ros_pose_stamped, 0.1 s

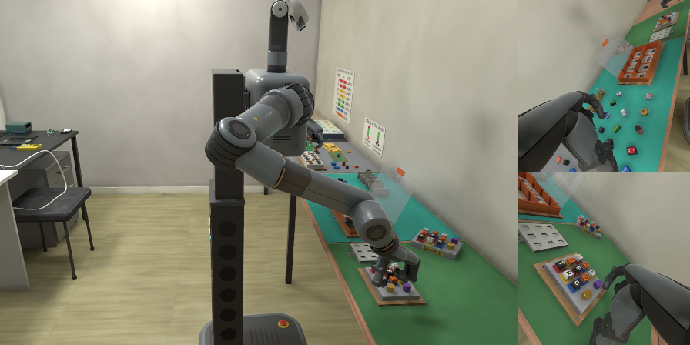R 275 -484 70, 1 -1 -100, 97 23 1, 33, tips 17 12 111, 27 80 112, 6 44 74, -13 40 66. L 301 397 172, 1 0 -100, -79 61 -1, 27, tips 17 -17 107, 27 -76 109, 6 -44 75, -13 -40 67. Base. Camera -183 -1232 644, 14 93 -34, 99 -14 2
right_pose: {position: {x: 0.2752, y: -0.4838, z: 0.0703}, orientation: {x: 0.621, y: 0.783, z: 0.001, w: 0.007}}
right_gripper: {position: 0.0329}
right_thumb: {thumb_x: 0.0170, thumb_y: 0.0125, thumb_z: 0.1105}
right_index: {index_x: 0.0269, index_y: 0.0801, index_z: 0.1119}
right_middle: {middle_x: 0.0056, middle_y: 0.0436, middle_z: 0.0744}
right_ring: {ring_x: -0.0131, ring_y: 0.0403, ring_z: 0.0665}
left_pose: {position: {x: 0.3010, y: 0.3974, z: 0.1717}, orientation: {x: -0.442, y: 0.897, z: -0.002, w: 0.004}}
left_gripper: {position: 0.0268}
left_thumb: {thumb_x: 0.0174, thumb_y: -0.0165, thumb_z: 0.1075}
left_index: {index_x: 0.0266, index_y: -0.0758, index_z: 0.1093}
left_middle: {middle_x: 0.0056, middle_y: -0.0439, middle_z: 0.0746}
left_ring: {ring_x: -0.0131, ring_y: -0.0404, ring_z: 0.0667}
base: {forward: 0.0000, left: 0.0000, turn_left: 0.000}

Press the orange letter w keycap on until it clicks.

right_pose: {position: {x: 0.2728, y: -0.4871, z: 0.0709}, orientation: {x: 0.609, y: 0.793, z: -0.003, w: 0.006}}
right_gripper: {position: 0.0330}
right_thumb: {thumb_x: 0.0171, thumb_y: 0.0120, thumb_z: 0.1100}
right_index: {index_x: 0.0267, index_y: 0.0796, index_z: 0.1113}
right_middle: {middle_x: 0.0056, middle_y: 0.0434, middle_z: 0.0743}
right_ring: {ring_x: -0.0132, ring_y: 0.0403, ring_z: 0.0666}
left_pose: {position: {x: 0.3008, y: 0.3977, z: 0.1713}, orientation: {x: -0.442, y: 0.897, z: -0.002, w: 0.004}}
left_gripper: {position: 0.0266}
left_thumb: {thumb_x: 0.0174, thumb_y: -0.0163, thumb_z: 0.1075}
left_index: {index_x: 0.0266, index_y: -0.0759, index_z: 0.1093}
left_middle: {middle_x: 0.0056, middle_y: -0.0439, middle_z: 0.0747}
left_ring: {ring_x: -0.0133, ring_y: -0.0403, ring_z: 0.0663}
